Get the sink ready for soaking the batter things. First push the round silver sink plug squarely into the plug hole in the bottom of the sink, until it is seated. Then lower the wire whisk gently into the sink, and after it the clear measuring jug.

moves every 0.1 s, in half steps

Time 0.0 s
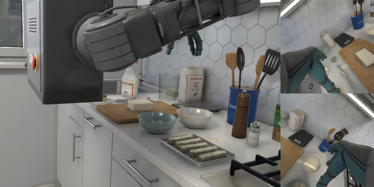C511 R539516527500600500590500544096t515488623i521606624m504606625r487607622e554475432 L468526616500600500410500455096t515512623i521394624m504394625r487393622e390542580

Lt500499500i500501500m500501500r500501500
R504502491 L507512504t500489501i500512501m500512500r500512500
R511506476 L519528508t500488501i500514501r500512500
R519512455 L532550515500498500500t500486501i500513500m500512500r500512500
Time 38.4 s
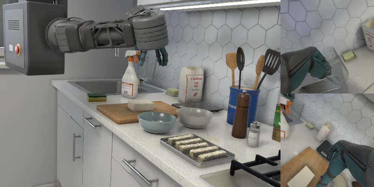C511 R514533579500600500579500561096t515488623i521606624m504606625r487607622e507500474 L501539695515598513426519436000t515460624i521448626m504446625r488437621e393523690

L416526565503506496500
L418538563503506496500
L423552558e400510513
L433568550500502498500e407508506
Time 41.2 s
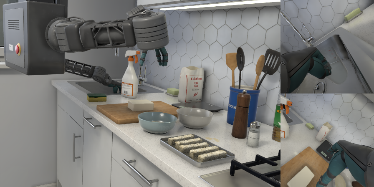C511 R514533579500600500579500561096t515488623i521606624m504606625r487607622e507500474 L473605715520596518428527436000t515461624i521448626m504446625r488437620e357544688

L500500500t500501500i500499500m500499500r500499500
Lt500503500i500497500m500497500r500496500
L500498500t500505500i500495500m500495500r500494500
Lt500517500i500482499m500485500r500488501
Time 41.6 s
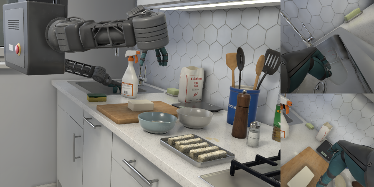C511 R514533579500600500579500561096t515488623i521606624m504606625r487607622e507500474 L473605715520596518428527436008t515465624i521443626m504442625r488433621e357544688

Lt500515500i500482499r500487501
L500496500t500509500i500489499m500491500r500493501
L500486500t500501500i500498500r500501500
L500476500r500506500
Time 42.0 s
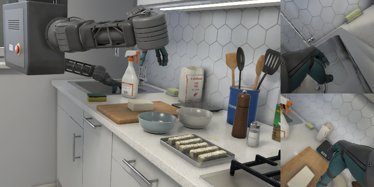C511 R514533579500600500579500561096t515488623i521606624m504606625r487607622e507500474 L473603715520596518428527436032t515477624i521429626m504430626r488425622e356544688

L500468500r500506500
L500460500
L496446499500500502500
L493430496497500505500
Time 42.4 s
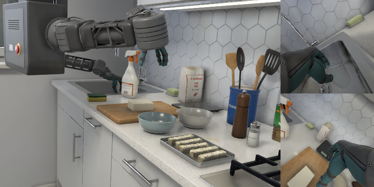C511 R514533579500600500579500561096t515488623i521606624m504606625r487607622e507500474 L472594715519597518428526435031t515476624i521430626m504430626r488430622e355541690

L484420487489500512500e491458516
L474418478484502517500e490448518
L468422475482502521500e493454515
L470430476482502521500
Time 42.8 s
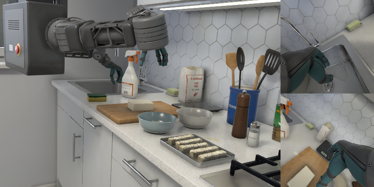C511 R514533579500600500579500561096t515488623i521606624m504606625r487607622e507500474 L467577710507600506426510434031t515476624i521430626m504430626r488430622e353531693

L477444481484502517500
L484458487489502512500
L493478495495500507500
L498492498
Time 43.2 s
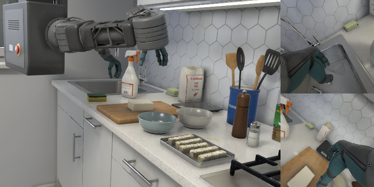C511 R514533579500600500579500561096t515488623i521606624m504606625r487607622e507500474 L464569708500600500425500434031t515476624i521430626m504430626r488430622e354527694

hold
hold
hold
hold
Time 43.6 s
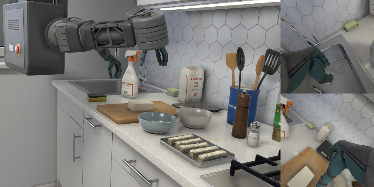C511 R514533579500600500579500561096t515488623i521606624m504606625r487607622e507500474 L464569708500600500425500434031t515476624i521430626m504430626r488430622e354527694

hold
hold
hold
hold
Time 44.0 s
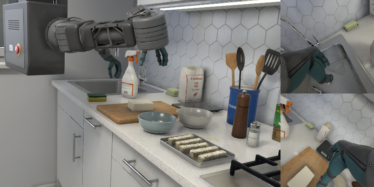C511 R514533579500600500579500561096t515488623i521606624m504606625r487607622e507500474 L464569708500600500425500434031t515476624i521430626m504430626r488430622e354527694

hold
hold
hold
hold
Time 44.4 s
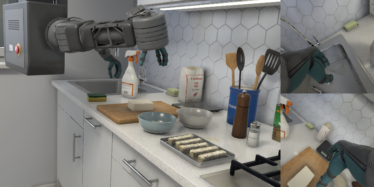C511 R514533579500600500579500561096t515488623i521606624m504606625r487607622e507500474 L464569708500600500425500434031t515476624i521430626m504430626r488430622e354527694

hold
hold
hold
hold
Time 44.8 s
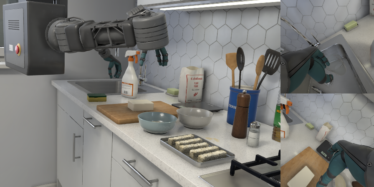C511 R514533579500600500579500561096t515488623i521606624m504606625r487607622e507500474 L464569708500600500425500434031t515476624i521430626m504430626r488430622e354527694

done
